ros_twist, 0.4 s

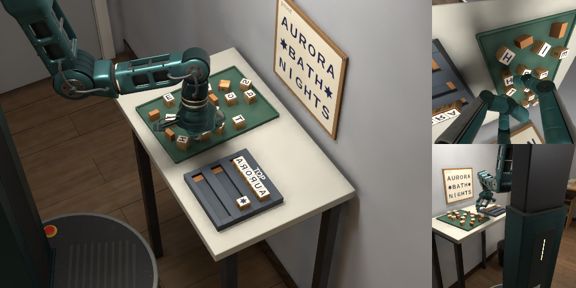R 424 16 59, 11 38 -92, 25 88 40, 39, tips 0 30 107, 23 14 153, -24 14 153. Base. Camera 391 -1190 1357, 4 67 -74, 100 -8 -2

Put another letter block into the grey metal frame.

twist: {linear: {x: -0.034, y: 0.107, z: -0.018}, angular: {x: -0.05, y: 0.00, z: 0.42}}
gripper: {position: 0.040}
thumb: {thumb_x: 0.000, thumb_y: 0.000, thumb_z: 0.000}
index: {index_x: 0.000, index_y: 0.000, index_z: 0.000}
middle: {middle_x: 0.000, middle_y: 0.000, middle_z: 0.000}
cmd_vel: {linear: {x: 0.000, y: 0.000}, angular: {z: 0.000}}
